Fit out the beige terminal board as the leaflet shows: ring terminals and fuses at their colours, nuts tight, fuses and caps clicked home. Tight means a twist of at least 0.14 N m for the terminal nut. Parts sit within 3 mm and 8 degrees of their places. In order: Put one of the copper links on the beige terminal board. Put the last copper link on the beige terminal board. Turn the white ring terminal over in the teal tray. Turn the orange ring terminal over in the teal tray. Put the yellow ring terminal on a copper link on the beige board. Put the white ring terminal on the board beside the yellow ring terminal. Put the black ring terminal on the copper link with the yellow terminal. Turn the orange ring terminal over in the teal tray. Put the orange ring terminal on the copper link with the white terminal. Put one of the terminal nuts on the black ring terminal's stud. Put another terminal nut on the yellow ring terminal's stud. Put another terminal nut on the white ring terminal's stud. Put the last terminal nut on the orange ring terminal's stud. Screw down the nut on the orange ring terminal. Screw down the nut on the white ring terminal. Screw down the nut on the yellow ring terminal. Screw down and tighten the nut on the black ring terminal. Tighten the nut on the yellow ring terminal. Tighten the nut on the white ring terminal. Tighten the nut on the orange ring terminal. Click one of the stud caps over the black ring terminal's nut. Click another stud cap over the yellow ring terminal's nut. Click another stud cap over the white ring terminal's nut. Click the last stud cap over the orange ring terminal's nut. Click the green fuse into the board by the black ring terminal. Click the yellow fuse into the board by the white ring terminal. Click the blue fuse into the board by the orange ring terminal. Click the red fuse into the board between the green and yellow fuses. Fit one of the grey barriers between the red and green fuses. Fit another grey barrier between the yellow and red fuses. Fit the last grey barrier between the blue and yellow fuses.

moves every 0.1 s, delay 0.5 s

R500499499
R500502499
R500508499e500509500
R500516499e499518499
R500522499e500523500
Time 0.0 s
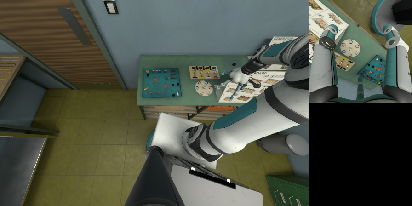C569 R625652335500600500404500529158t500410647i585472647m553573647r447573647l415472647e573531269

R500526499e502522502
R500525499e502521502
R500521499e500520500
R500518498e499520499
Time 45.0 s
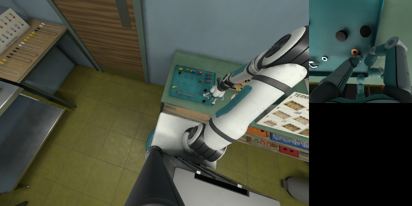C569 R620701336500600500539500408020t500500646i525491608m516522608r484522608l474491608e590550294

R489470491
R488474490500499500500
R492485493
R497495497
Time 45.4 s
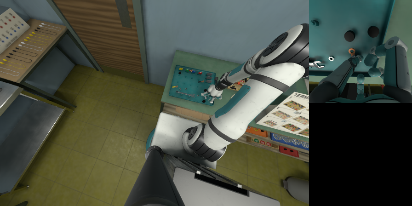C569 R616700336500600500539500408020t500500646i525491608m516522608r484522608l474491608e588550295

hold
hold
R501509509
R501518519500501500500
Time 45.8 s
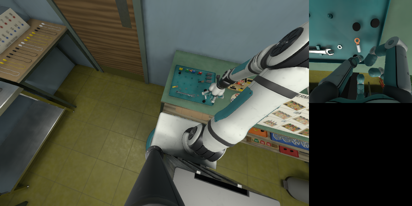C569 R612689333500600500540500408020t500500646i525491608m516522608r484522608l474491608e582542287

R500524522
R500524519
R500519510
R501512502
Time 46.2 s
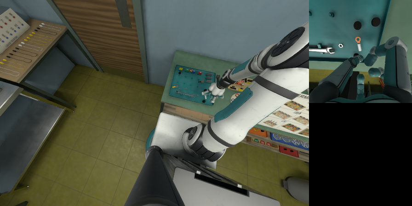C569 R612689334500600500540500408020t500500646i525491608m516522608r484522608l474491608e581541286

R503505498
R505501496
R507501495
R508501495
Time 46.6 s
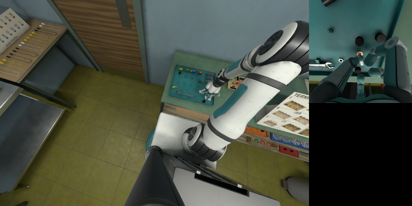C569 R612699342500600499539499408020t500500646i525491608m516522608r484522608l474491608e585549296

R506500496t500498501
R502498497
R500491497t500498502
R498482494t500499501
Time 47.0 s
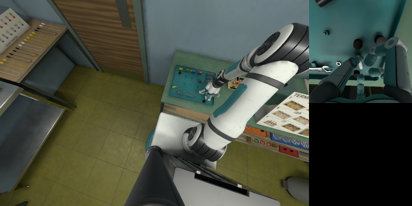C569 R614701342500600500539500408021t500501646i525491608m516522608r484522608l474491608e586551298

R495476485
R492475478t500501499
R492480479
R494486484
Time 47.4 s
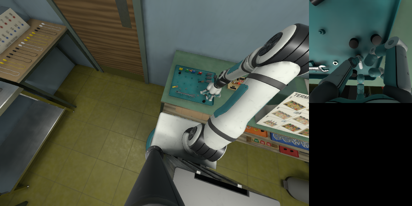C569 R615701341500600500539500408021t500500646i525491608m516522608r484522608l474491608e587551297

R497492491
hold
hold
hold
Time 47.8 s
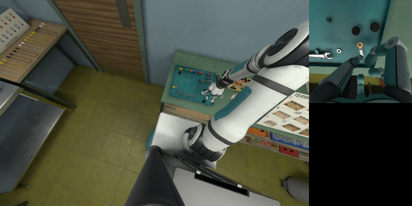C569 R613691335500600500539500408021t500500647i525491608m516522608r484522608l474491608e583544290

R507510505500500501500
R514520509
R516525511
R513523509
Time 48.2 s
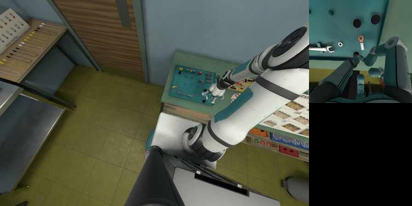C569 R612688332500600500539500408020t500500646i525491608m516522608r484522608l474491608e581540285

R507518504
R501511500
R494505499
R487501500
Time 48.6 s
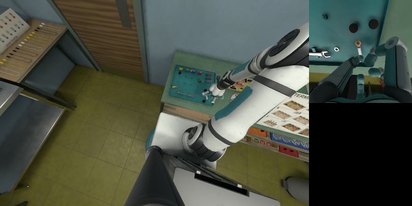C569 R616694335499600500539500408020t500500646i525491608m516522608r484522608l474491608e585544289

R484499500
R484499500
hold
R498497499
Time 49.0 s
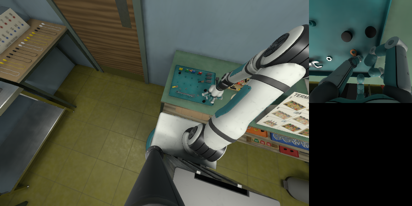C569 R618701336499600500539500408020t500500646i525491608m516522608r484522608l474491608e589550295

R501490498
R498482497
R493477493
R488476489
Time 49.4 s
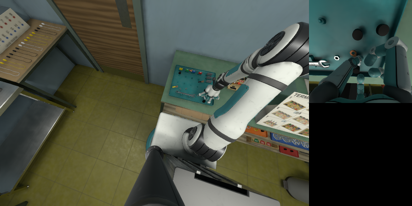C569 R612702337499600500540500408021t500500646i525491608m516522608r484522608l474491608e586549296

R488480489
R492485492
R496492495
hold
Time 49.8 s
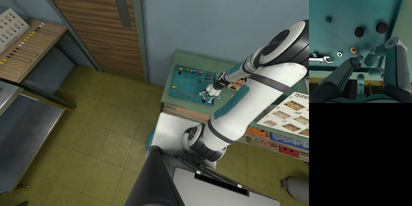C569 R611696336499600500539500408020t500500646i525491608m516522608r484522608l474491608e584547293

hold
hold
R503509499
R505519499
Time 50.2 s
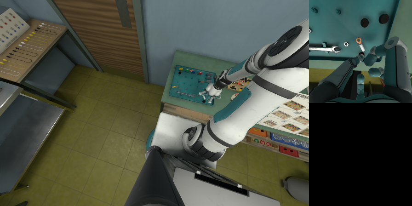C569 R607689333500600500539500408020t500500646i525491608m516522608r484522608l474491608e579540286

R505522499
R503518499500500499500
R501513498
R500508499
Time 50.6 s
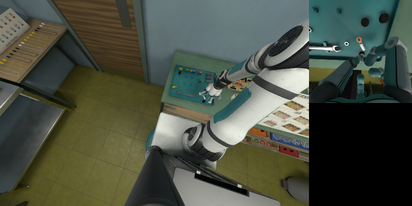C569 R607689332499600500539500408020t500500646i525491608m516522608r484522608l474491608e579540286

R503504500
R505501500
R506501500
R506501500t500497502
